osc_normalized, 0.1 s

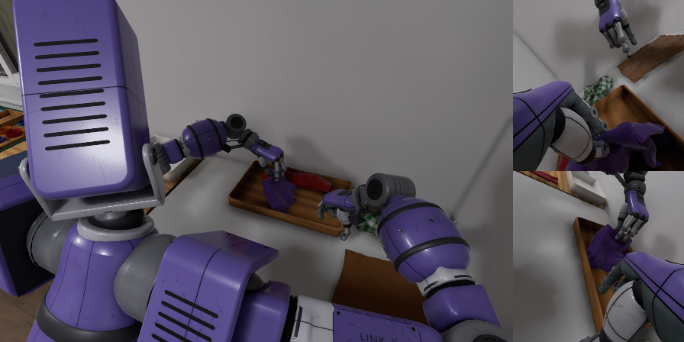R 455 -286 911, 0 0 -100, 58 82 0, 46, tips 15 5 124, 15 88 126, 6 43 74, -10 41 66. L 615 -67 889, -1 -31 -95, 3 95 -31, 0, tips 15 -36 125, 25 -50 125, 8 -51 125, -10 -43 56. Base. Camera -54 -313 1468, 71 34 -61, 41 -91 -3

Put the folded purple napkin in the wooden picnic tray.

[0.000, 0.000, 0.000, 0.000, 0.000, 0.000, 0.05, 0.000, 0.000, 0.000, 0.000, 0.000, 0.000, 0.000, 0.000, 0.000, 0.000, 0.000, 0.000, -0.001, 0.029, -0.019, 0.000, 0.000, 0.000, 1.00, 0.000, 0.000, 0.000, 0.000, 0.000, 0.000, 0.000, 0.000, 0.000, 0.000, 0.000, 0.000, 0.000, 0.000, 0.000]
